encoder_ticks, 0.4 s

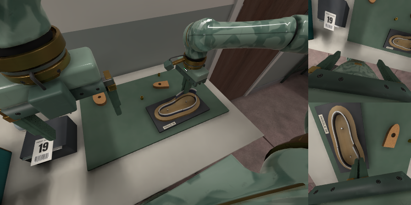R joints 107 66 -103 121 120 -100 -8, 425 -301 76, 1 0 -100, 100 6 1, 3. L joints 132 19 -92 119 153 -100 128, 323 28 242, 0 0 -100, 0 -100 0, 110. Torso joints 286. Camera 155 -33 454, 55 -27 -79, -44 -90 0
3265,2801,880,3419,3414,912,1952,3,3555,2266,1002,3402,3784,908,3508,110,286

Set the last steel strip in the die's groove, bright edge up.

3232,2797,876,3415,3373,942,1946,0,3555,2266,1002,3403,3784,909,3508,110,286
